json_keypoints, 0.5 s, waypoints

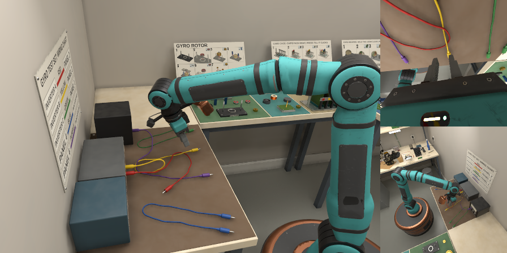R 610 -275 73, -35 -14 -93, 37 -93 0, 26. Base. Camera 638 604 663, -4 -86 -51, -100 3 4
{"arm": {"points": [652.0, -258.4, 184.0, 602.1, -253.4, 72.6, 618.8, -295.8, 72.6]}, "base": [0.0, 0.0, 0.000]}

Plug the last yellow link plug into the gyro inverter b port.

{"arm": {"points": [661.4, -269.1, 134.4, 570.0, -280.6, 54.1, 586.8, -322.9, 54.0]}, "base": [0.2, 0.0, 0.000]}
